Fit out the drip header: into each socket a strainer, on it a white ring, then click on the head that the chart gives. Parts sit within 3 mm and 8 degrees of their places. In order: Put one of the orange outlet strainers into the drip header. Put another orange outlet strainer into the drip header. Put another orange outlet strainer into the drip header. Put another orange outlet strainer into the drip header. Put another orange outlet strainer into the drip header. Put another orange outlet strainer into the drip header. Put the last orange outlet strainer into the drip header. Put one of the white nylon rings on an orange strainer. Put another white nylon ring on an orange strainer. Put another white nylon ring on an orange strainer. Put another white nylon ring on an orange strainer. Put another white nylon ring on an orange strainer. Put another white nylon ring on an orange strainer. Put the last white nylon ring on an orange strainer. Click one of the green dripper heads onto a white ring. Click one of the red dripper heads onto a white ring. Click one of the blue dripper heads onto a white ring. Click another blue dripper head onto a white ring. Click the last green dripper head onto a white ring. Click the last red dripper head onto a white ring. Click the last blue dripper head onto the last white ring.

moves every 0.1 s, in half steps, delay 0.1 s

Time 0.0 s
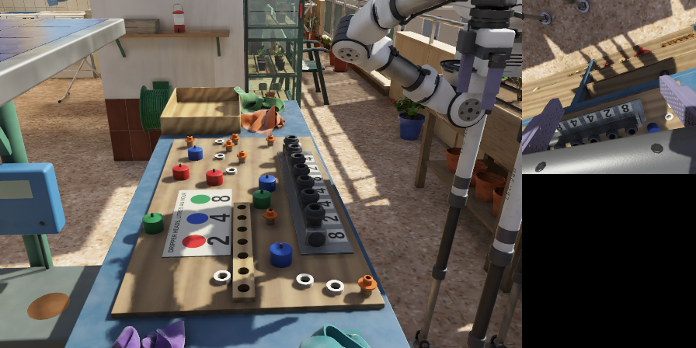C525 R599557455499600500495500400110e553538521

hold
B504501500
B516503501
B531506503
B546508504
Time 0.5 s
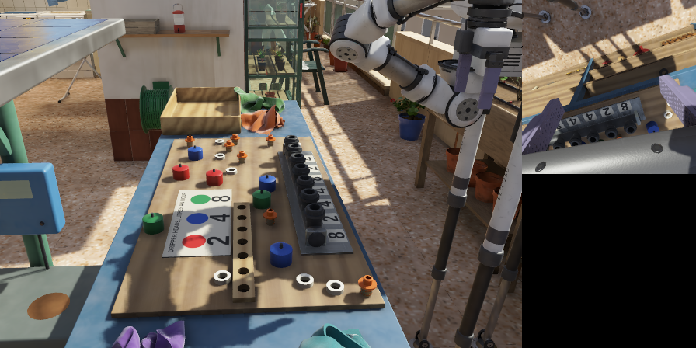C525 R596556455499600500495500400110e551538521

B555510504
B558511504
B555511504
B548509504
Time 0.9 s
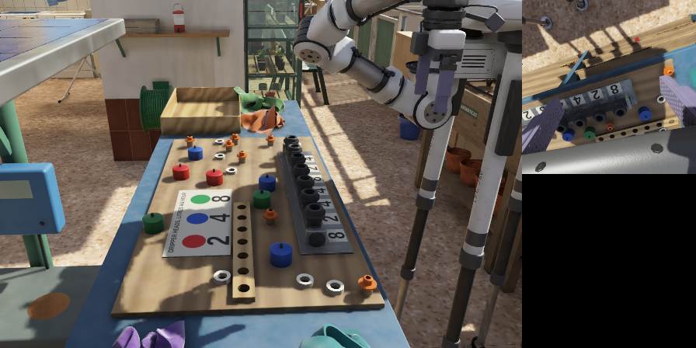C525 R573557450499600500496500400110e530538516

B536507503
B521504502
hold
hold
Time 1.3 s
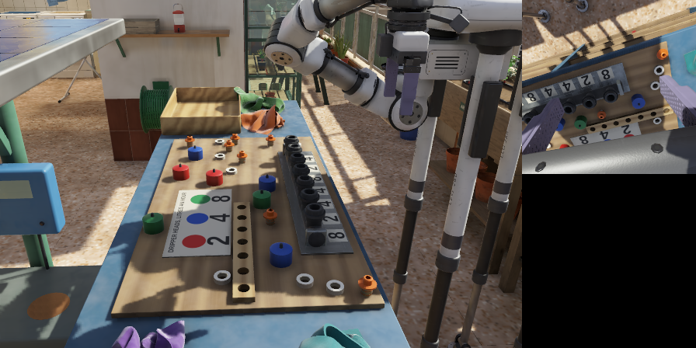C525 R560557448500600500497500400110e514538513

hold
hold
hold
hold
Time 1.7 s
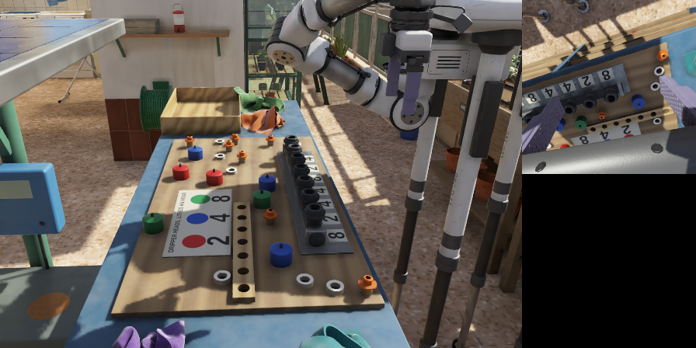C525 R561557448499600500497500400110e514538513

hold
R494526483500500500460
R487552466500500500460
R481578451500500498460
R476590442
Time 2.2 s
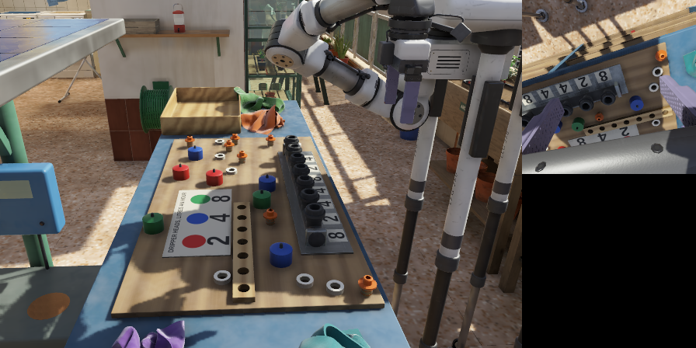C525 R560562444499600500497500400109e513541511

R474596438498500500460
R475596436498500502460
R475596436498500502467
R477596436
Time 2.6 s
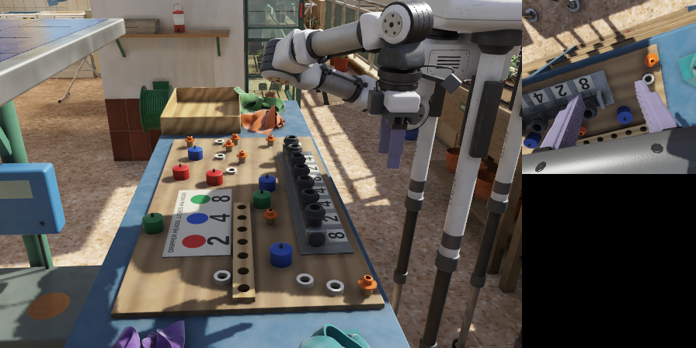C525 R554581432500600500497500400051e510550505

R474598438
R474598438
R476598440
R479598447
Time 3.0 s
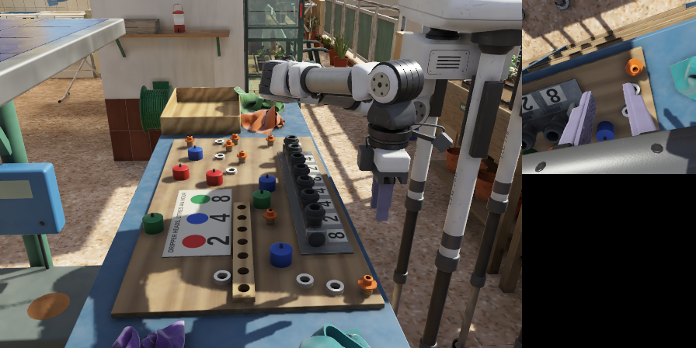C525 R549601419500600500497500400033e509560497

R484590459500500500500
R488574472
R494542485
R499514496
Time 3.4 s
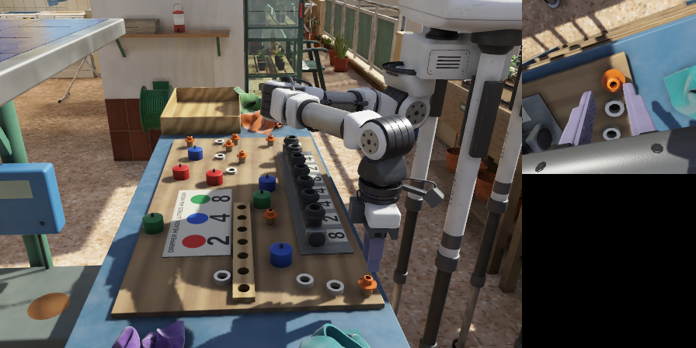C525 R545619410500600501497501400033e510569492

hold
hold
R498514500
R498528498
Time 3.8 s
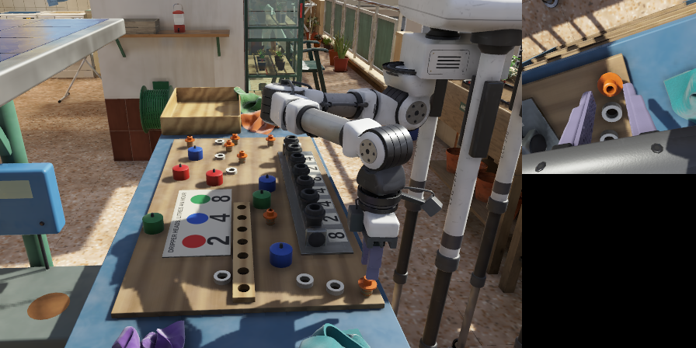C525 R545621410500600500497500400033e510570491

R500532500
R502524500
R500514500
hold
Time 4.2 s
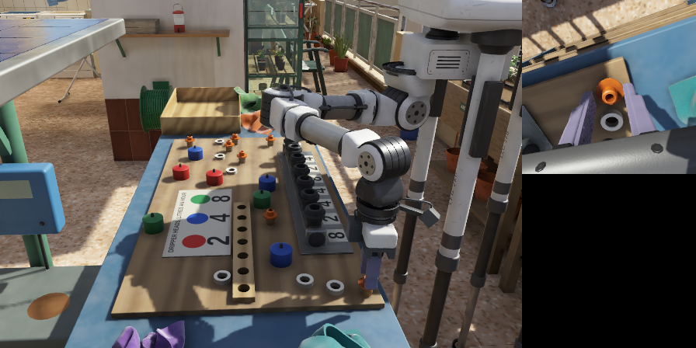C525 R545627409500600500497500400033e509573491

hold
R500500500500498500480
hold
R500500500500500500500
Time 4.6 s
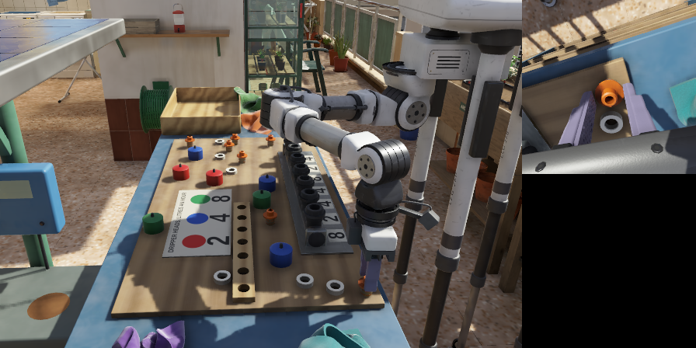C525 R545627409500600500497500400033e509573491

hold
hold
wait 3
R494480513500500500494
R488460529
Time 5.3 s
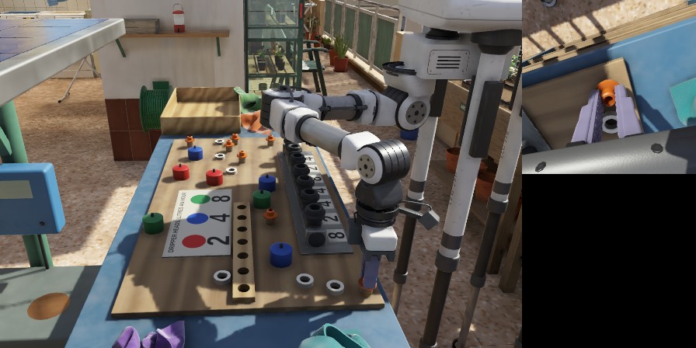C525 R545627409500600500497500400015e509573491

R476450553
R467450574e475484575
R461452587e476486587
R461454587e479486592
